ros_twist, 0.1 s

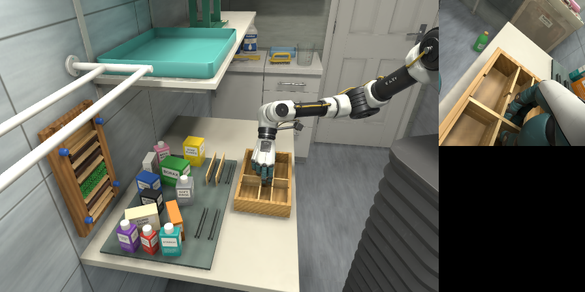R 373 -350 46, 0 1 -100, 39 92 1, 11, tips 15 35 125, 24 60 126, 6 61 126, -10 42 57, -22 41 52. Base. Camera 657 422 696, -13 -83 -54, -99 17 -2

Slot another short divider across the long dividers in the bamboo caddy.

twist: {linear: {x: 0.000, y: 0.000, z: 0.000}, angular: {x: 0.00, y: 0.00, z: 0.00}}
gripper: {position: 0.016}
thumb: {thumb_x: 0.000, thumb_y: 0.000, thumb_z: 0.000}
index: {index_x: -0.010, index_y: -0.008, index_z: 0.003}
middle: {middle_x: 0.000, middle_y: 0.000, middle_z: 0.000}
ring: {ring_x: 0.000, ring_y: 0.003, ring_z: 0.014}
little: {little_x: 0.004, little_y: -0.006, little_z: 0.020}
cmd_vel: {linear: {x: 0.000, y: 0.000}, angular: {z: 0.00}}
